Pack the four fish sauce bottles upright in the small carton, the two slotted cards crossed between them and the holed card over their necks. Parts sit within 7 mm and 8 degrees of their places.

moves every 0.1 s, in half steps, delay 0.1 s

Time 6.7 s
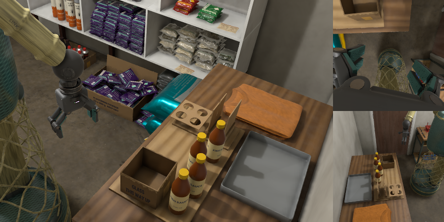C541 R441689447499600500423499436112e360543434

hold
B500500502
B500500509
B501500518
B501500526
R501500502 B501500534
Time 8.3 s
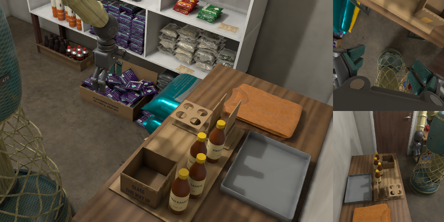C541 R459689515500600499467499406112e397543462

B502500580
B502500579
B503500577
B503500574
B502500570
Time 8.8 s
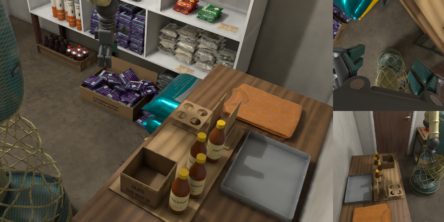C541 R453689554500600499497499400112e409543485

B501500566
B501500560
B502500553
B502500546
R502500499 B501500539
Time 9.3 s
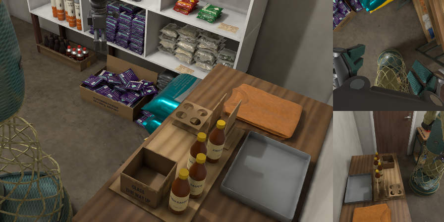C541 R441689581500600499519499402112e413543504

B501500531
R499498498 B501500523
B500500514
R503500498
hold
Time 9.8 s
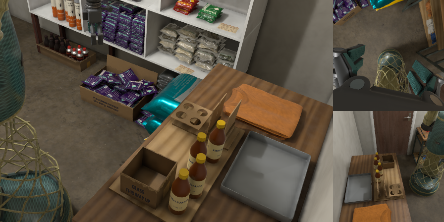C541 R435689589500600499526499403112e414543510

hold
hold
hold
hold
R500490500e500492500
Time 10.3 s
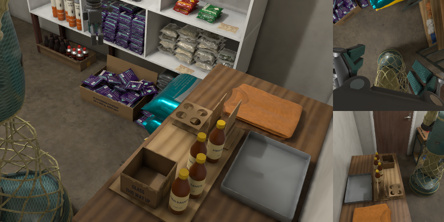C541 R435689589500600499526499403112e414543510

R500476500e500476500
R500462500e500462500
R500452500e498456497
R500448500e498456494
R500454500e499458496
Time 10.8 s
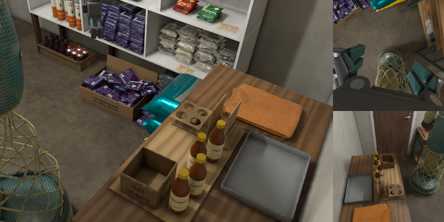C541 R436678589500600499526499403112e414533509

R500462500e501460502
R498460501e500460503
R498460501e498458501
R500466500e501462504
R500478500e503470508
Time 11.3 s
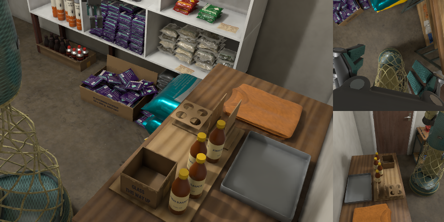C541 R435667589500600499526499403112e414522510

R500492500
hold
hold
hold
hold
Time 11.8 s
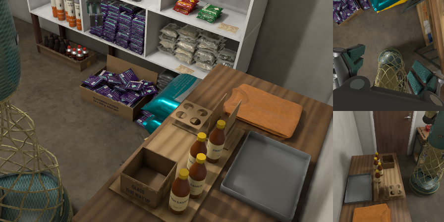C541 R436666589500600499526499403112e414520510

R513498485500498500460
R529500468500496500460
R548500448500492500460
R562500433500488500468
R569498425500488500500e546500432
